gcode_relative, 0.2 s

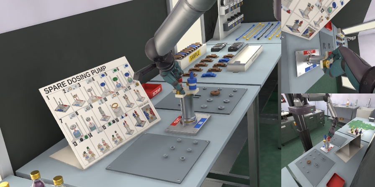R 489 52 961, -37 -33 -87, 66 -75 0, 14, tips 13 26 124, 15 66 124, 6 44 64, -10 41 57, -22 42 51. Base. Camera -13 1120 1369, 50 -80 -32, -86 -49 -13

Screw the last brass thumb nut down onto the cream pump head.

G91 G1 X-0.9 Y0.2 Z0.1 A-0.1 B0.1 C21.6 S17.2
M100 (thumb) 0.0 -1.5 0.0
M100 (index) 0.0 1.2 0.0
